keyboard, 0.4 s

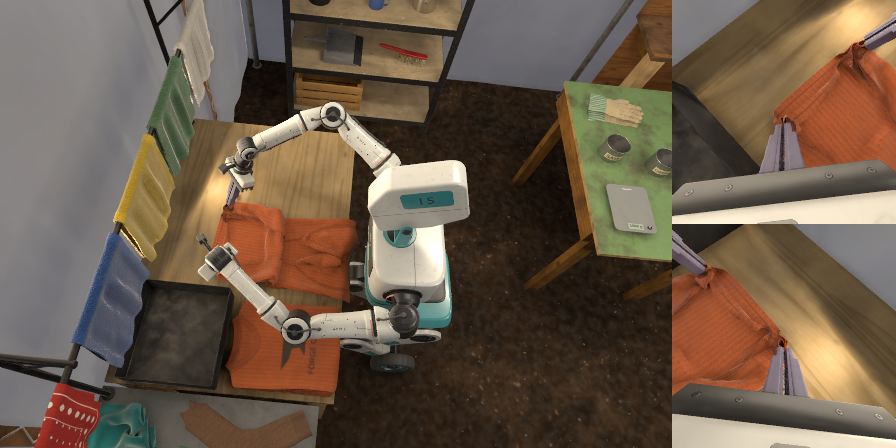R -309 1455 826, -33 91 -26, -56 3 83, 4. L -326 1455 571, -21 93 29, 66 -8 75, 4. Base. Camera 2304, 5 89 45, 100 -6 0

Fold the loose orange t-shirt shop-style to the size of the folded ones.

R> a3 r3 s11 k2 e6 l1 x1 L> a2 r3 w12 i1 q6 l2 x4
